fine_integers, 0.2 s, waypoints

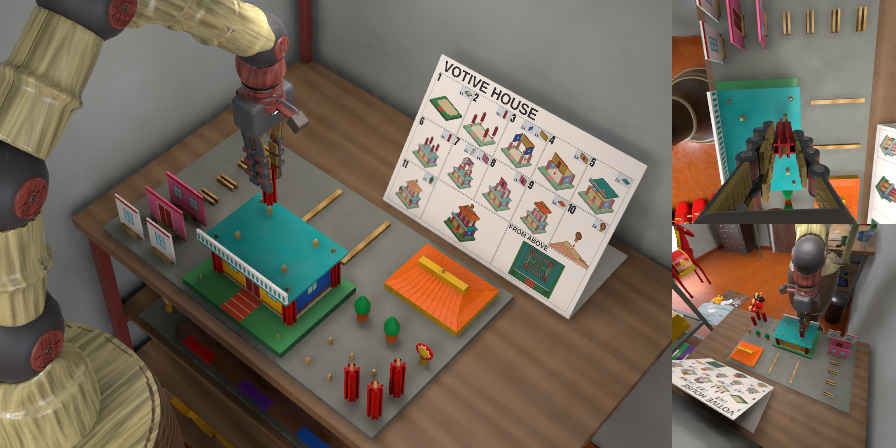R 578 71 218, -1 0 -100, 100 -7 -1, 21. Base. Camera -306 -777 1461, 52 41 -75, 62 -78 0
57763,7102,21795,-22916,-21426,84,2148,0,0,0

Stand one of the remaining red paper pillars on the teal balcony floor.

58050,7859,20391,-22841,-21548,-41,1901,71,29,0
